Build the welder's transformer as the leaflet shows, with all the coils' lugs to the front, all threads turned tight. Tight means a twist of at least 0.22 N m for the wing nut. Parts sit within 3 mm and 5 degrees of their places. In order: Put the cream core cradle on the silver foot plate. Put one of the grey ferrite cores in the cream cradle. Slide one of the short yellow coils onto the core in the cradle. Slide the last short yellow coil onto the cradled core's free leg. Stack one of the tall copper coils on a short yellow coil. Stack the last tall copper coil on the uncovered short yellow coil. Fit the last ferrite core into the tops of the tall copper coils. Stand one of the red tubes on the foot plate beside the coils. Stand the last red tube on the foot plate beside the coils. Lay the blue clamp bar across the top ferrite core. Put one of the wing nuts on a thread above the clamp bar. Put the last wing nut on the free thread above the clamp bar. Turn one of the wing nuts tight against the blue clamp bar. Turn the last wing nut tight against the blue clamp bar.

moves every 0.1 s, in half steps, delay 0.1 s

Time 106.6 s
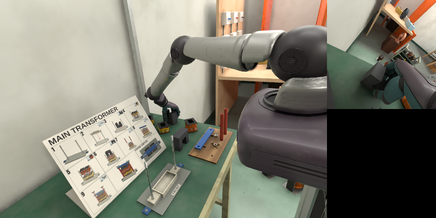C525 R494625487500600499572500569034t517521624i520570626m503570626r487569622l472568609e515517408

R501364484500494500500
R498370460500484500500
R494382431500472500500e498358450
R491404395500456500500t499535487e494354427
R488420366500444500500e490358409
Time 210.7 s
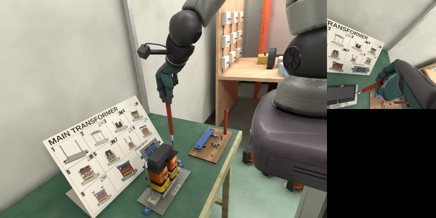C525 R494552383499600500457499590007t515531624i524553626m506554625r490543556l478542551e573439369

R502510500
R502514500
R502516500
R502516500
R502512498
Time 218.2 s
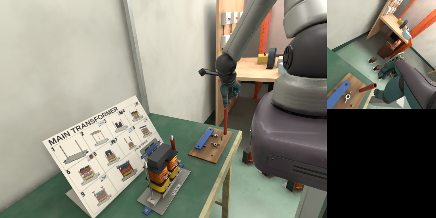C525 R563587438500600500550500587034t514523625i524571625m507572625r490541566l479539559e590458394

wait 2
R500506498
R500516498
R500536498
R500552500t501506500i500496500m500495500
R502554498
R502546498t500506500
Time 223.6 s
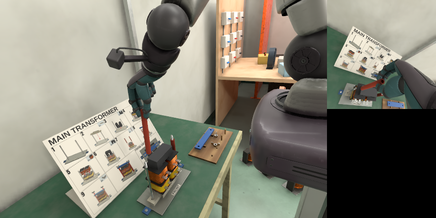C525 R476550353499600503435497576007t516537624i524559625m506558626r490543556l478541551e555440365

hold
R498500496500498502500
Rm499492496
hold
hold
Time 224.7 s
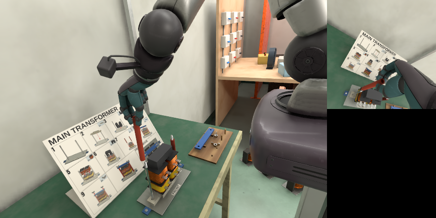C525 R473552349498600503431497572006t516537624i524559625m506558625r490543556l478541551e550442367

hold
hold
R502502498500500496500
R502504498501500494500
R502506498
R502506498
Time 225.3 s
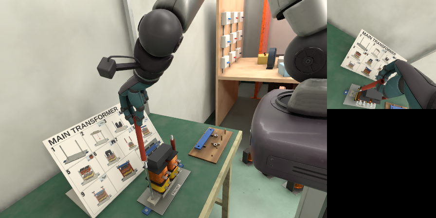C525 R473552349500600503431498572006t516537624i524559625m506558625r490543556l478541551e549442367

R502506498
hold
R502506500t499510497i499497499
R504508500
R504514500
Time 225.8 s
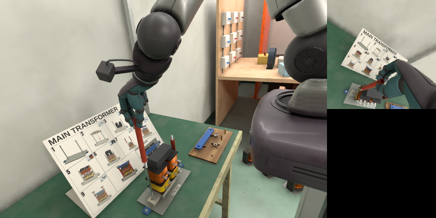C525 R473553349501600503431498572006t515537624i524559625m506558625r490543556l478541551e548443368

R504514500
R504512500
hold
hold
hold
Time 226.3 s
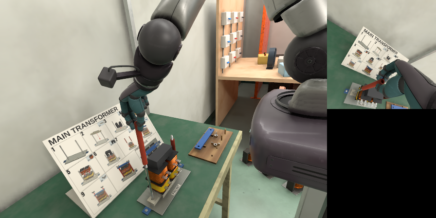C525 R473556349501600503431499572007t515537624i524559625m506558625r490543556l478541551e545444369

hold
R502518500
R502540500
R502568500
R502588500e417558533
R502602500e407570534
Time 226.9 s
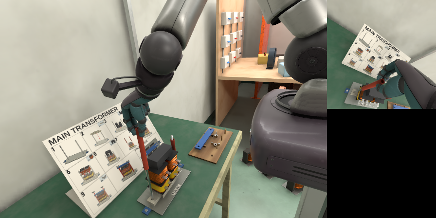C525 R473562349501600503431499572007t515537624i524559625m506558625r490543556l478541551e541447371

R504608500e405580532
R504610500e405584526
R504608498e410588522
R504602498e418588519
R504594498
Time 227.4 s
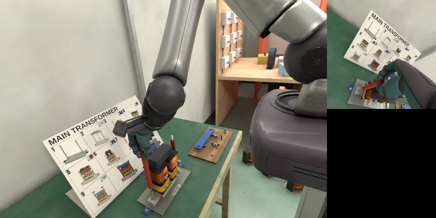C525 R473583349501600503431499572007t515537624i524559625m506558625r490543556l478541551e523461377

R504572500
R504550500
hold
hold
hold
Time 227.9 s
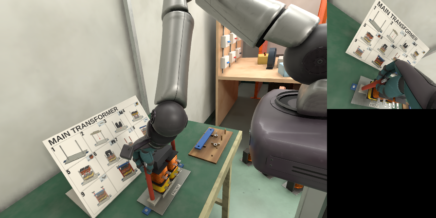C525 R473595349501600503431499572007t515537624i524559625m506558625r490543556l478541551e513473379

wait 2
Rt499505499i500499500m500496499
Rt500501500i500500501m500499500
Rt500498500i500502500m500502500
Rt500496500i500504500m500504500
Rt500488499i500511499m500511499r500499502l500499502
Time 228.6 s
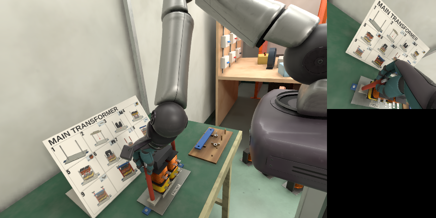C525 R473595349501600503431498572009t515536625i524560625m506559626r490543556l478541551e513473379

Rt500488499i500512500m500512499r500498504l500499504
Rt500491500i500506501m500507500r500499503l500499503
Rt500497500r500499506l501499505
Ri500498500
Rr500499505l501499504
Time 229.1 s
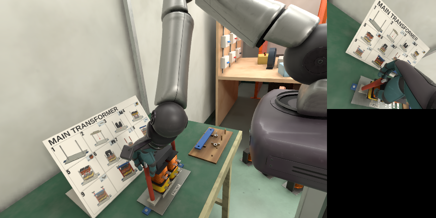C525 R473595349501600503431498572032t515523624i524571626m506571625r490541560l478540555e513473379

Rm501500500r500500502l500500502
Rr500500502
Rr500500501l500500501
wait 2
R502486500
R504472502
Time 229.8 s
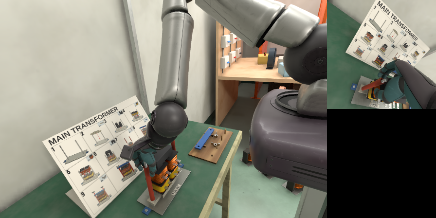C525 R473595349501600503431498572031t515524624i524569625m507570625r490540566l478539560e513473379

R507448507
R517428518500498500500t500494500i500507500m500506500
R533420539t500492500i500508500m500508500e592418506
R551420563500496500500e619412513
R572432591500494500500e641414516
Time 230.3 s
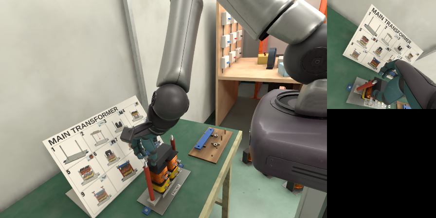C525 R475586351501600503431498572040t515520624i524575625m507575625r490540566l478539560e521464378

R588446612498492500500e656418512
R599466625498490500500e656432510
R603484630498490500500e645452513
R605508632498490500500e632482532
R605526630498490500500e624508551
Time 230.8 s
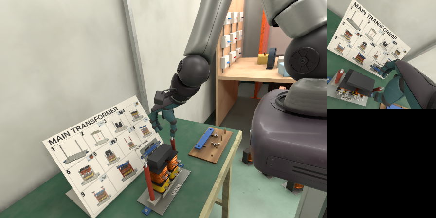C525 R492576374500600502427499568047t515516624i524577625m507578625r490540566l478539560e549450381

R605542630498490500500e622532569
R603552628498490500500e626550575
R601564625500490500500e630566580
R598572621500490500500e630580578
R592586613500492500500
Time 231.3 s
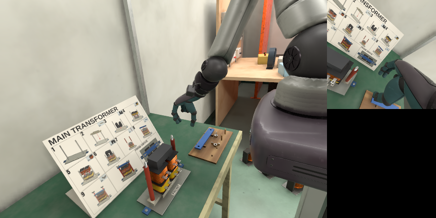C525 R511585398500600501422500563047t515516624i524577625m507578625r490540566l478539560e573455393

R587598608500492500500
R581610602500494500500
R578616597500494500500
R572614589
R565604578500496500500
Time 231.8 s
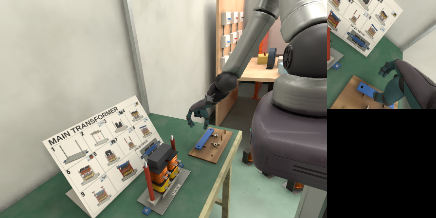C525 R527604419500600500419500559047t515516624i524577625m507578625r490540566l478539560e594475406

R551584559500496500500
R535562541
R520538522
hold
hold
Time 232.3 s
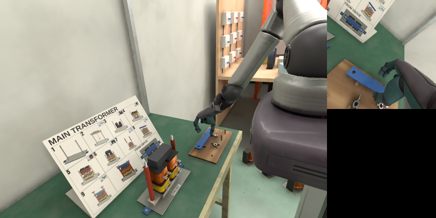C525 R535618429500600500418501557047t515516624i524577625m507578625r490540566l478539560e606491410

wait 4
R498498498
R496498496
hold
hold
R498498498
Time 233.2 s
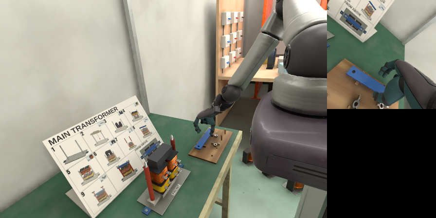C525 R535619429500600500418501557047t515516624i524577625m507578625r490540566l478539560e606492411

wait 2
R500504498
R500512498
R500526498
R500536498t500506500i500495500m500495500
R500536498e513546507
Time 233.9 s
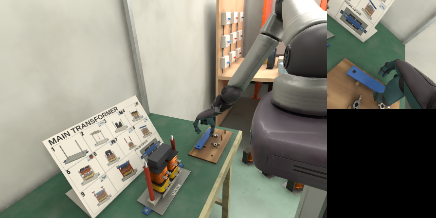C525 R535620429500600500418501557047t515516624i524577625m507578625r490540566l478539560e606494411

R500530496m500495500e514540505
R500520498t500504500i500496500m500495500e510526503
Rt500503500i500496500m500495500e504514502
Rt500503500i500496500m500495500
Rt500504500i500496500m500495500
